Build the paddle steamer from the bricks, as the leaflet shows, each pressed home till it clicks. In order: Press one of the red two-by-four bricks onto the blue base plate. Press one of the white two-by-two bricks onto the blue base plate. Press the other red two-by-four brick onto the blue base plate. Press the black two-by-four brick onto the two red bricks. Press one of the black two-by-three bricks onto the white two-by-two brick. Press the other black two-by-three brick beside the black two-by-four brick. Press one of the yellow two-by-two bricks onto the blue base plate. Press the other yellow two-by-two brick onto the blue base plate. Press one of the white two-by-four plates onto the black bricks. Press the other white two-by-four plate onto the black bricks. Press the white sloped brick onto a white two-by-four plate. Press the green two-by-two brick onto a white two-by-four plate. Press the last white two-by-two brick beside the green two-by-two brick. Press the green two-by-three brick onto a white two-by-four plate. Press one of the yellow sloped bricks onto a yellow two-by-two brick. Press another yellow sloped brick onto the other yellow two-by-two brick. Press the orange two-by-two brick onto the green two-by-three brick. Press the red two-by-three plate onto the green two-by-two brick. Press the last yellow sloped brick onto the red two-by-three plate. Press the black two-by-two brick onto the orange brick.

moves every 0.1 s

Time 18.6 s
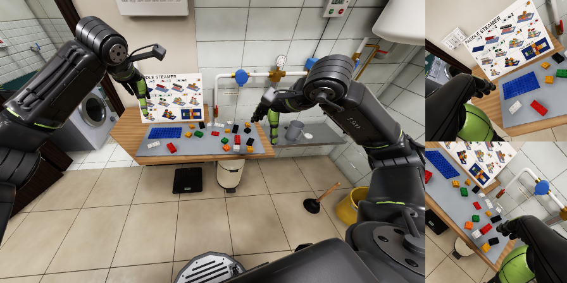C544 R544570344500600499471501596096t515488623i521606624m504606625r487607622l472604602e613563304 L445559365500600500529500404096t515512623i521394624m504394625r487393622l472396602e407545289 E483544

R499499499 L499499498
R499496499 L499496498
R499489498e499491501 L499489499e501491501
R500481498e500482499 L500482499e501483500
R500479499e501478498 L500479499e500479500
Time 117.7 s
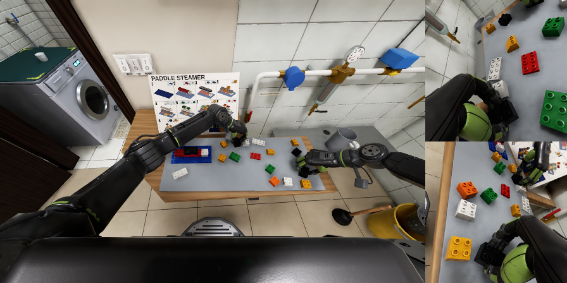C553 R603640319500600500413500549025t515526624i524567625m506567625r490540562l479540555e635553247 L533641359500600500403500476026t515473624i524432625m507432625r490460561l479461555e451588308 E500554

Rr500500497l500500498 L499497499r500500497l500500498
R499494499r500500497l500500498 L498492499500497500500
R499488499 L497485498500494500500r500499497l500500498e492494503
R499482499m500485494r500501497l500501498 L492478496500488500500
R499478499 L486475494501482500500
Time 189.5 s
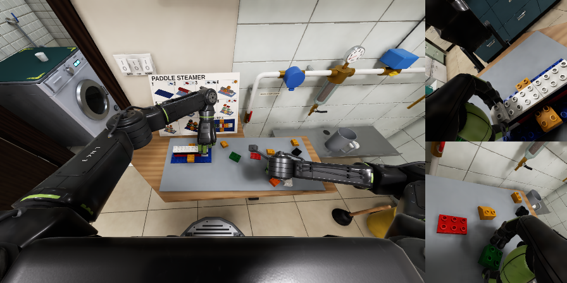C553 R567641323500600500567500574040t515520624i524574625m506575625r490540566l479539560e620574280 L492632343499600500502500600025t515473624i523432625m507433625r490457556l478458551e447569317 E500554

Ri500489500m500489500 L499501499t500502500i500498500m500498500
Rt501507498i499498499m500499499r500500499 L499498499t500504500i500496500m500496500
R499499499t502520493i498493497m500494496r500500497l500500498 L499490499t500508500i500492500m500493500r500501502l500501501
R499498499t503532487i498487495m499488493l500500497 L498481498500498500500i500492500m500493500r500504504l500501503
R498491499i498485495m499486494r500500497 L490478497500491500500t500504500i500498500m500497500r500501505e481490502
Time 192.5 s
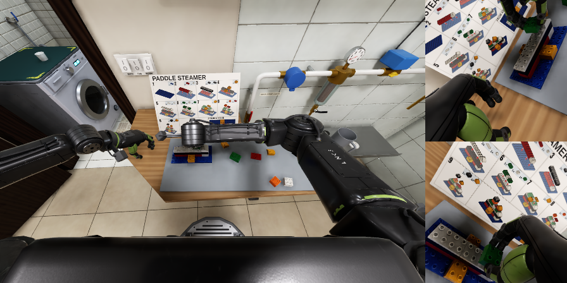C553 R485623343500600500497500600025t515528624i523568625m506568625r490543556l478541551e563572316 L433623333500600500447500415041t515481624i523425625m507425625r490460566l479461560e371556257 E500554

L501499499
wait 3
R502498499 L502499500
L503499500
R502499500
hold
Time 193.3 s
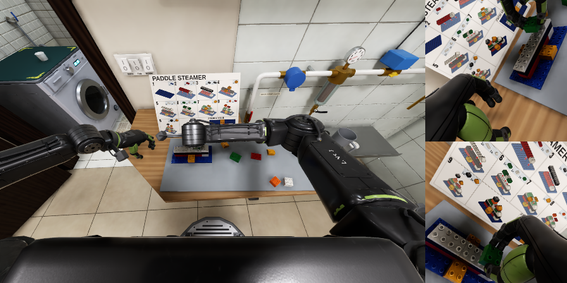C553 R485623343500600500497500600025t515528624i523568625m506568625r490543556l478541551e563572316 L433624333500600500447500415041t515481624i523425625m507425625r490460566l479461560e371556257 E500554

R501499499
hold
R501500499
R500504499
R500506500
R501504500
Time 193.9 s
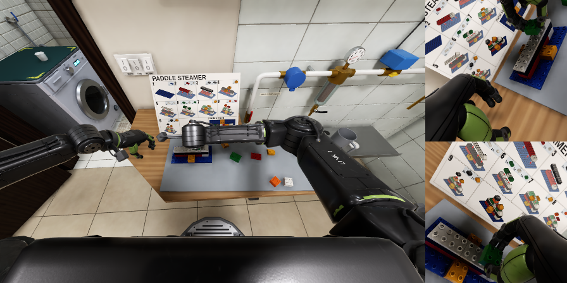C553 R485625343500600501497500600025t515528624i523568625m506568625r490543556l478541551e563572315 L433623333500600500447500415041t515481624i523425625m507425625r490460566l479461560e371556257 E500554

R502503499
R503504498
R503505499
R503505499
R502504499500501500500
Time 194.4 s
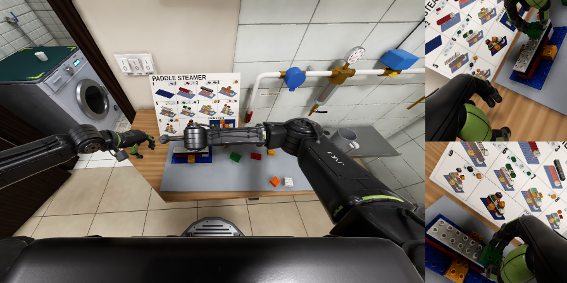C553 R486627343500600500497500600025t515528624i523568625m506568625r490543556l478541551e564574315 L433623333500600500447500415041t515481624i523425625m507425625r490460566l479461560e371556257 E500554

hold
hold
R501502499
R501505499
R501508499
R501511499
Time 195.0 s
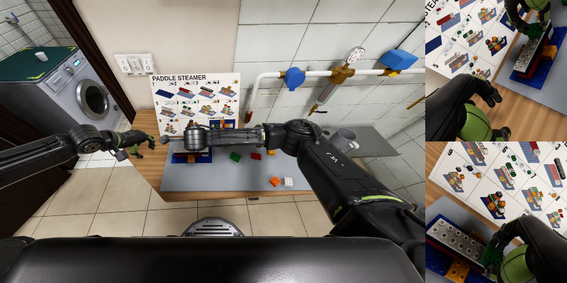C553 R485628343500600501497499600025t515528624i523568625m506568625r490543556l478541551e563575315 L433623333500600500447500415041t515481624i523425625m507425625r490460566l479461560e371556258 E500554

R501512499
R501513499
R501513499
hold
R501508499
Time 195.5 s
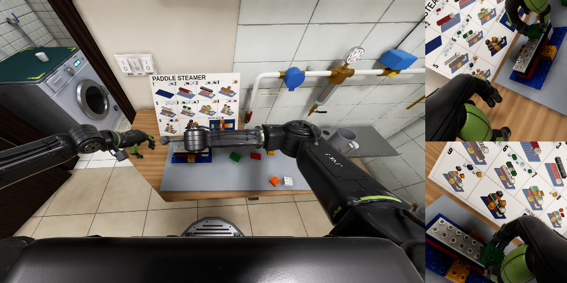C553 R485629344500600501498499600025t514527624i523567625m506567624r490543556l478541551e563576315 L433623334500600500447500415041t515481624i523425625m507425625r490460566l479461560e371556259 E500554

R501505498
R501504498
hold
hold
R501503498t503525492i499488497m500489497
R501502499t501509498i500496499m500496499
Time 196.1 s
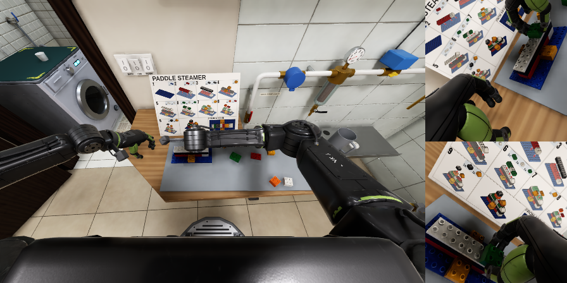C553 R485629343500600501498499600026t514527624i523567625m506568624r490543556l478541551e563575315 L433623333500600500447500415041t515481624i523425625m507425625r490460566l479461560e371556258 E500554

R501500499t500499500i500501500m500501500
R501498498t500497500i500503500m500503500e500495502
R501491498t500496500i500505500m500505500
R502482498t500492500i500507500m500507500r500500503l500500503
R511475495t501494500i500505500r500499504l500499503
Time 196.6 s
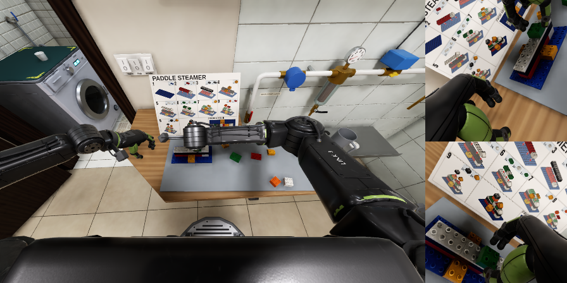C553 R486624342500600500497500600040t514520624i523574625m506574625r490543557l478541552e564573315 L433623333500600500447500415041t515481624i523425625m507425625r490460566l479461560e371556257 E500554

R522476491t501497500i500502500m500502501r500498507l501498506
R536484487500501500500r500499504l500499503
R546494483500502500500r500501503l500500502e542497492
R550499481500502500500r500500502l500500502e546498488
R551500481500503500500r500500502e546497485
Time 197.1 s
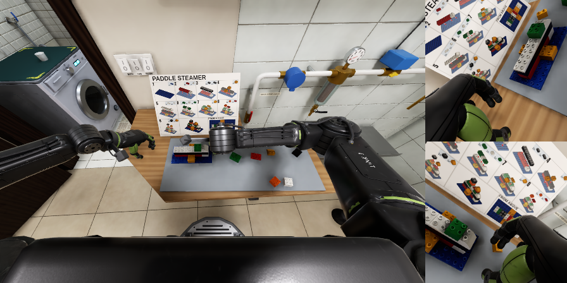C553 R507619335500600501500499600042t515518624i523575625m506575625r490541564l478540557e582570312 L433623333500600500447500415041t515481624i523425625m507425625r490460566l479461560e371556257 E500554

R550500482499503500500
R550499482499503500500r500500502l501500501
R550499481500503500500r500499501l501500501
R550500481500503500500r500499501e546490469
R551501481500503499500r500499501l500500501
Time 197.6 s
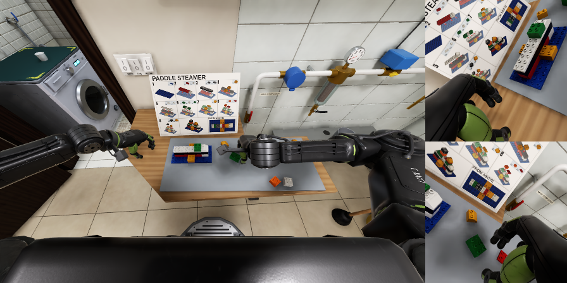C553 R534619325500600501506499600042t515518624i523575625m506575625r490541566l479540559e608567299 L433623333500600500447500415041t515481624i523425625m507425625r490460566l479461560e371556257 E500554

R551500483500503499500
R550502487499503500500
R550502493499503500500
R552504494500503500500
R553507492
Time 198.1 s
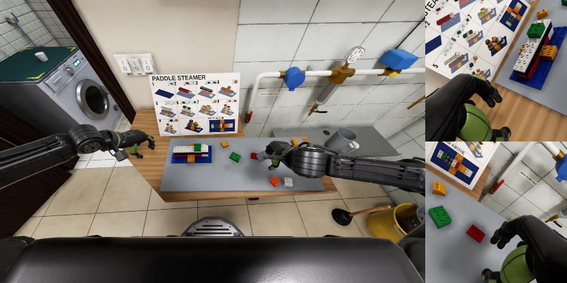C553 R562621320500600500511500599042t515518624i523575625m506575625r490540566l478540559e629560273 L433623333500600500447500415041t515481624i523425625m507425625r490460566l479461560e371556258 E500554

R553510485500502500500
R550514478500503500500
R539520473
R527524473500502500500
R515521483
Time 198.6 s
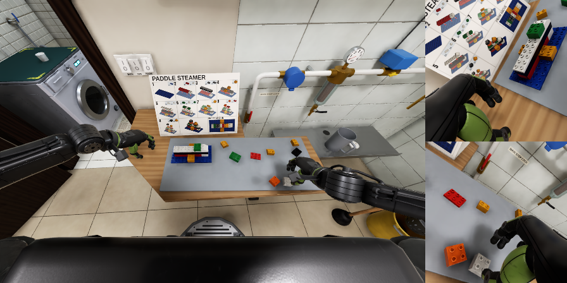C553 R582631309500600500515500599042t515518624i523575625m506575625r490540566l478540559e636550246 L433623333499600500447500415041t515481624i523425625m507425625r490460566l479461560e371556258 E500554

R506516494
R502509499
hold
hold
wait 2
R499499500
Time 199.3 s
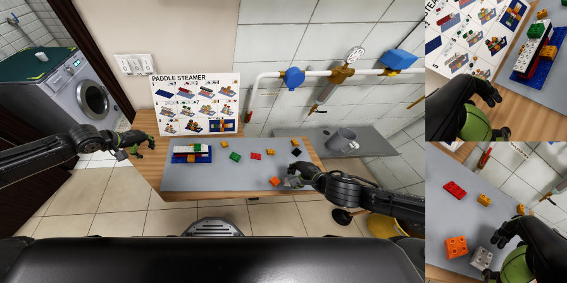C553 R583634308500600500515500599042t515518624i523575625m506575625r490540566l478540559e637550245 L433623333499600500447500415041t515481624i523425625m507425625r490460566l479461560e371556258 E500554

R499499501
R499499501
hold
hold
R498504499
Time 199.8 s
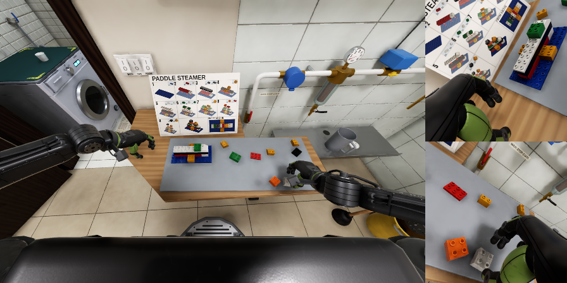C553 R583634308500600500515500599042t515518624i523575625m506575625r490540566l478540559e637550246 L433623333499600500447500415041t515481624i523425625m507425625r490460566l479461560e371556258 E500554

R496509499500501500500
R497511499
R499512500
R500510500
R500507500 L500499499
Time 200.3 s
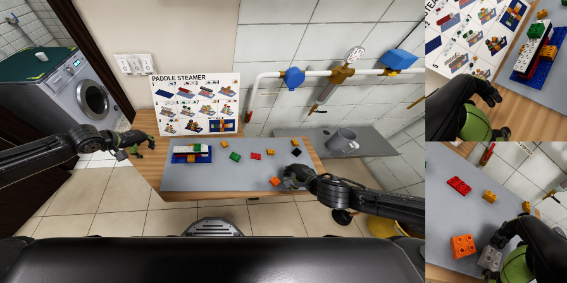C553 R582640308500600500516500599042t515518624i523575625m506575625r490540566l478540559e636554250 L433623333499600500447500415041t515481624i523425625m507425625r490460566l479461560e371556258 E500554

hold
hold
hold
Rt500511500i501488500m500488500
hold
Rt500511500i500489500m500489500
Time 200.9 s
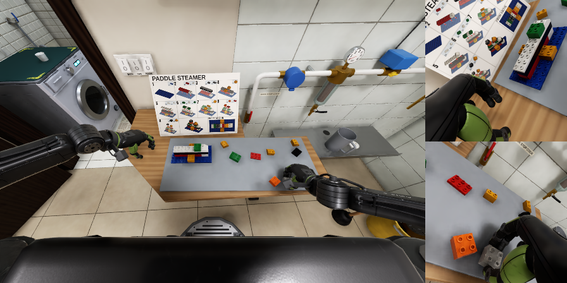C553 R582641308500600500516500599028t515524624i524567626m506568626r490540566l478540559e636554250 L433623333499600500447500415041t515481624i523425625m507425625r490460566l479461560e371556258 E500554

Rt500504499i499497499m500497498
Rt502518495i498492497m500492496r500500498l501500498
Rt503530489i498486495m500486493r500500497
Rt504534487i498484494m499485493l501500497
Rt503534487i498482494m499483493r500500497
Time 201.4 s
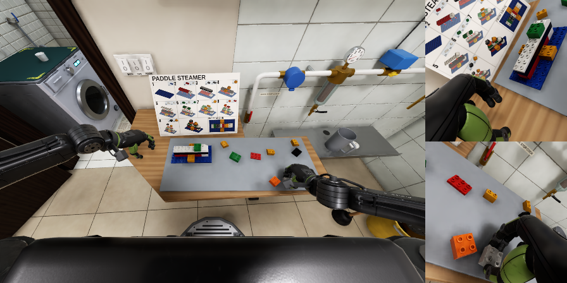C553 R582641308500600500516500599026t515526624i524566625m506566625r490540564l479540557e636554250 L433623333499600500447500415041t515481624i523425625m507425625r490460566l479461560e371556258 E500554

Rt503533487r500500497l501500498
Rr500500497l500500498
R499495499r500500497l500500498
R498487500
R492477505r500501497l500501498
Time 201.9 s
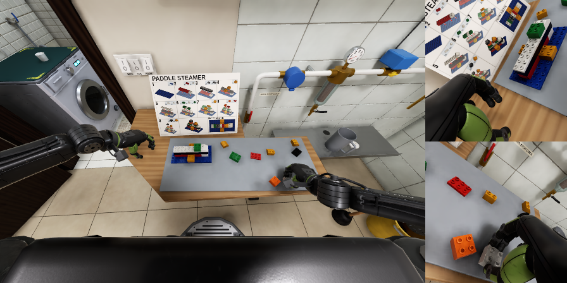C553 R581638308500600500516500599025t515526624i524566625m506566625r490540560l479540554e636553249 L433623333499600500447500415041t515481624i523425625m507425625r490460566l479461560e371556258 E500554

R483469513500499500500
R471467520500498500500e496505527
R461472525500497500500r500501498l500501498
R452477524500497499500
R447483516500498500500
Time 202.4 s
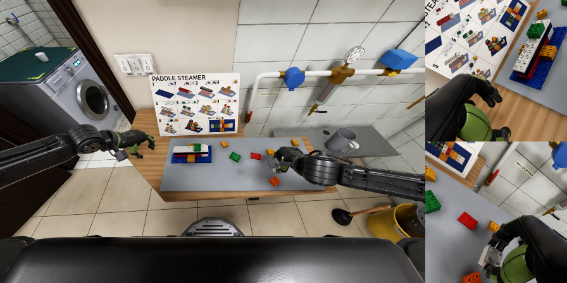C553 R565624319500600500512500599025t515526624i524566625m506566625r490541557l478541551e632558267 L433623333499600500447500415041t515481624i523425625m507425625r490460566l479461560e371556258 E500554

R446486508500498500500r499502499
R447489503500497500500e464516556
R448491504500497500500e459513553
R449493510501497500500e455511548
R448494515501497500500e452510543
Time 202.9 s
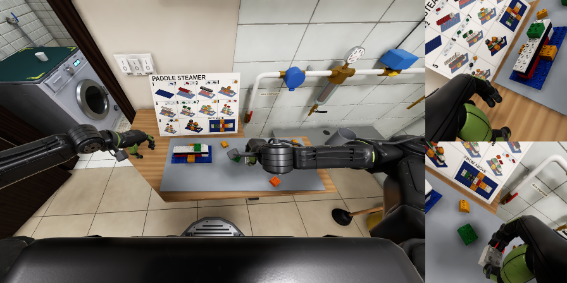C553 R539619322500600500508500600025t515526624i524566625m506566625r490543556l478542551e611566296 L433623333499600500447500415041t515481624i523425625m507425625r490460566l479461560e371556258 E500554

R448495516500497500500e451508537
R448496516500496500500e451507531
R449497516500496501500e451503526
R449498516500497501500
R449498516500498501500
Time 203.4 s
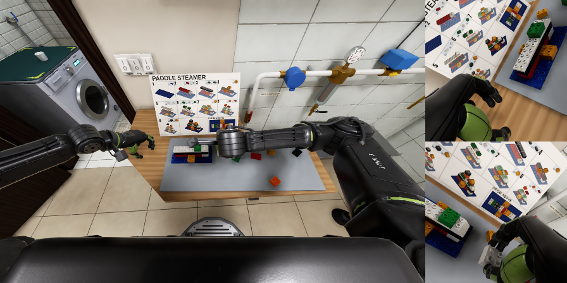C553 R508617332500600500501500600025t515526624i524566625m506566625r490543556l478542551e585569312 L433623333499600500447500415041t515481624i523425625m507425625r490460566l479461560e371556257 E500554

R449498516501498500500
R449499516501497500500e451497511
R451499515
R456501514501498501500
R468505510
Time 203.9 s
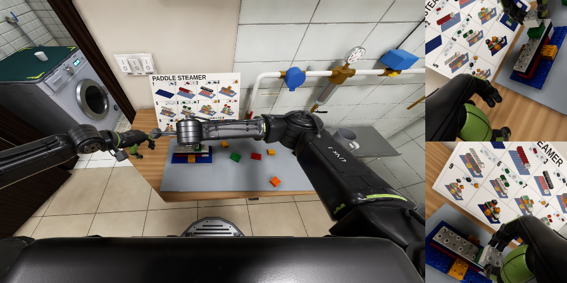C553 R483617340501600500498500600025t515526624i524566625m506566625r490543556l478542551e559569317 L433623333500600500447500415041t515481624i523425625m507425625r490460566l479461560e371556257 E500554

R484510505
R497510502
R501504500
R502500499
hold
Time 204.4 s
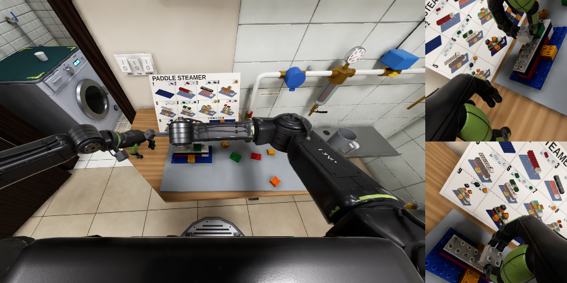C553 R476621342500600501497499600025t515526624i524566625m506566625r490543556l478542551e555571316 L433623333500600500447500415041t515481624i523425625m507425625r490460566l479461560e371556257 E500554

hold
hold
hold
R502499498
hold
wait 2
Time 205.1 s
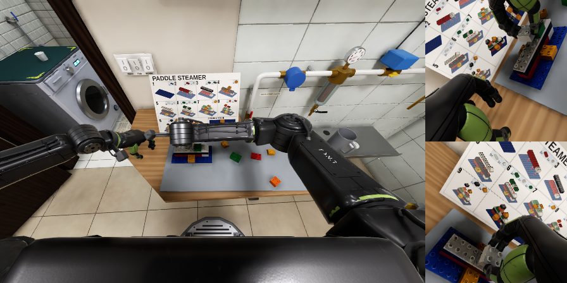C553 R477621342500600501497499600025t515526624i524566625m506566625r490543556l478542551e555571316 L433623333500600500447500415041t515481624i523425625m507425625r490460566l479461560e371556257 E500554

R501502501
R501506502500501500500
R501508501
R501508500
R503507500
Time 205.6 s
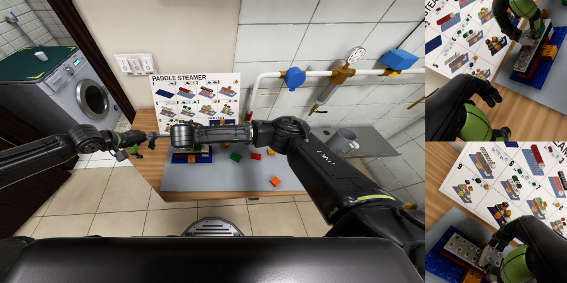C553 R477625343500600500498500600025t515526624i524566625m506566625r490543556l478542551e555573315 L433623333500600500447500415041t515481624i523425625m507425625r490460566l479461560e371556257 E500554

R504506499
R503505499
R501504499e499499500
R501502499
hold
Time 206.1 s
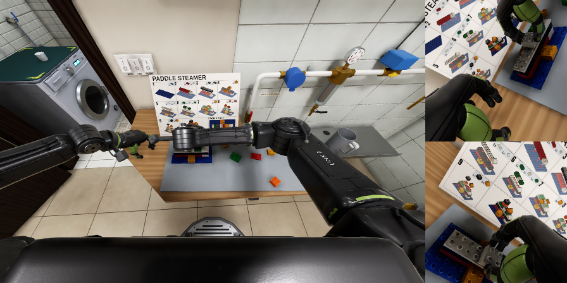C553 R478628343500600501498499600025t515526624i524566625m506566625r490543556l478542551e556574315 L433624333500600500447500415041t515481624i523425625m507425625r490460566l479461560e371556257 E500554

hold
R501502499
R501505499
R501508499
R501511499
R501512499
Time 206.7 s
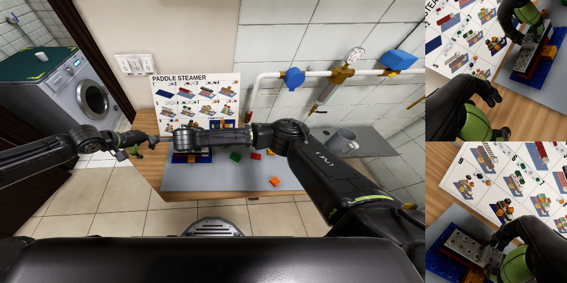C553 R477629344500600501498499600025t515526624i524566625m506566625r490543556l478542551e555574315 L433624333499600500447500415041t515481624i523425625m507425625r490460566l479461560e371556258 E500554

R501513499
R501513499
hold
R502508498
R502505498
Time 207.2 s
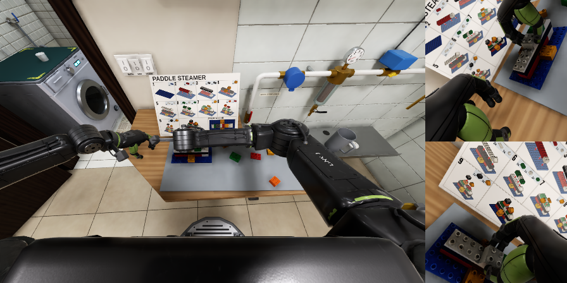C553 R477629344500600501498499600025t514525624i524565625m506565624r490543556l478542551e555575316 L433624333500600500447500415041t515481624i523425625m507425625r490460566l479461560e371556258 E500554

R501504498
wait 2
R501503498t502518496i499491498m500492498
R501502498t500499500i500499500m500499500
R501500498t500498500i500502500m500502500
R501498498t500496500i500504500m500504500
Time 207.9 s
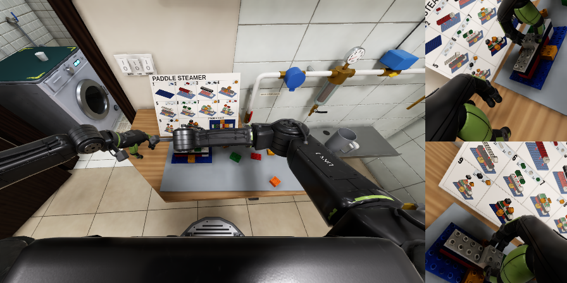C553 R477629343500600501498499600029t514523624i524567625m506567625r490543556l478542551e555575315 L433624333500600500447500415041t515481624i523425625m507425625r490460566l479461560e371556258 E500554

R501491498t500493500i500508500m500508500r500499502l500499501
R503482498t500495500i499508500m500508500r501497503l501497503 L502498499
R512476499500498500500t500498500i499505500m500505500r500498506l501498505e512486505 L508495499
R522475500500495501500m500501500r500499504e525484505 L516492500
R535483501500491502500l500500502e543488501 L529494501
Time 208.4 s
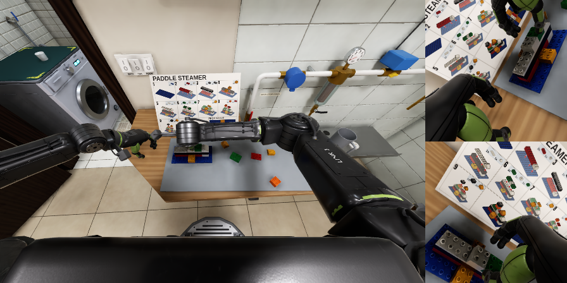C553 R482620343500600501495499600042t514518624i523575625m506575625r490540561l479539555e562570317 L436622333500600500447500415041t515481624i523425625m507425625r490460566l479461560e372557259 E500554

R544494501499486503500r500500502l500500502 L540497501
R547499501499482503500t501501500r500500502 L547498501e514515533
R546500500499481503500r500500502 L550499501
R545500501499480503500r500500502l501500502 L551499502
R543499501498479503500r500500502 L551499501
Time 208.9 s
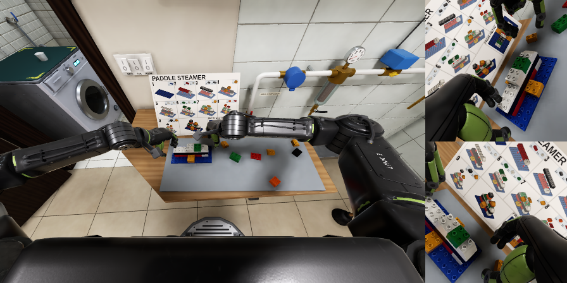C553 R505619344494600498463500593041t515519624i523575625m506575625r490540564l478539558e593566309 L460621334499600500447500415041t515481624i523425625m507425625r490460566l479461560e380566277 E500554

R543499501498479503500r500500502e548485473 L551499501
R543499500498479503500l500500501e542482473 L551500501500499500500
R544500501498479503500 L551499502
R543500501497479503500 L551499502
R542500502497478502500 L551500501e544512530
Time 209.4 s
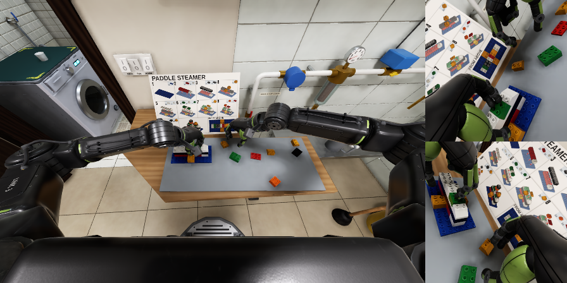C553 R528619344491599491431500572041t515519624i523575625m506575625r490540566l479539559e615558294 L487621335499600500448499415041t515481624i523425625m507425625r490460566l479461560e400576296 E500554

R541501502497478502500 L551501501e546510527
R541502501497479502500 L550503501e547510523
R541503500497479502500 L549505501e547510518
R541504500497478502500 L548508501e547510514
R540506500497478502500 L547511501e546510510
